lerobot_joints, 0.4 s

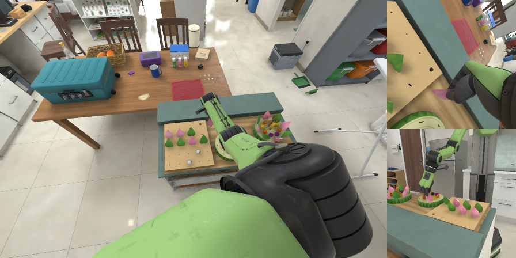R joints 30 18 50 -63 -5, 549 -396 149, -38 -25 -89, 92 -18 -34, 0, tips 15 37 124, 17 54 125, 6 45 63, -10 43 56. Torso joints 936. Base. Head -28 58. Camera 111 -34 897, 47 -25 -85, -47 -88 0
{"j1.pos": 29.9, "j2.pos": 18.5, "j3.pos": 49.8, "j4.pos": -63.4, "j5.pos": -5.1, "grip.pos": 0, "thumb_x.pos": 15.0, "thumb_y.pos": 37.1, "thumb_z.pos": 124.0, "index_x.pos": 16.7, "index_y.pos": 53.8, "index_z.pos": 125.4, "middle_x.pos": 6.3, "middle_y.pos": 45.0, "middle_z.pos": 63.3, "ring_x.pos": -10.0, "ring_y.pos": 42.5, "ring_z.pos": 55.5, "t1.pos": 935.8, "forward.pos": 0.0, "left.pos": 0.0, "turn_left.pos": 0.0, "pan.pos": -28.1, "tilt.pos": 57.9}

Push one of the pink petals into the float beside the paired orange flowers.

{"j1.pos": 30.0, "j2.pos": 18.4, "j3.pos": 49.7, "j4.pos": -63.4, "j5.pos": -5.1, "grip.pos": 0, "thumb_x.pos": 16.0, "thumb_y.pos": 48.2, "thumb_z.pos": 120.4, "index_x.pos": 18.0, "index_y.pos": 43.2, "index_z.pos": 121.7, "middle_x.pos": 6.3, "middle_y.pos": 45.0, "middle_z.pos": 63.1, "ring_x.pos": -10.0, "ring_y.pos": 42.2, "ring_z.pos": 56.1, "t1.pos": 935.8, "forward.pos": 0.1, "left.pos": 0.0, "turn_left.pos": -9.4, "pan.pos": -28.1, "tilt.pos": 57.9}
